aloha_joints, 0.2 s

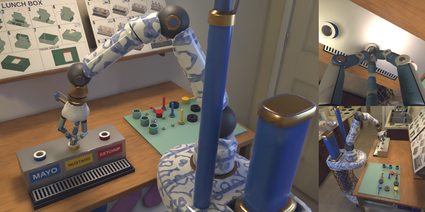R joints -29 23 28 106 -26 43 167, 389 369 169, 23 11 -97, -8 -99 -13, 17, tips 0 -16 146, 14 8 146, -15 9 146. Torso joints 577. Base. Camera -551 630 790, 73 -49 -47, -54 -84 2
[-0.507, 0.410, 0.484, 1.843, -0.454, 0.753, 2.907, 0.12, 0.000, -0.016, 0.146, 0.014, 0.008, 0.146, -0.015, 0.009, 0.146, 0.577, 0.000, 0.000, 0.000]

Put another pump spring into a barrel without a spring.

[-0.536, 0.404, 0.450, 1.856, -0.440, 0.738, 2.901, 0.02, 0.000, -0.008, 0.142, 0.004, 0.002, 0.141, -0.005, 0.003, 0.141, 0.577, 0.000, 0.000, 0.000]
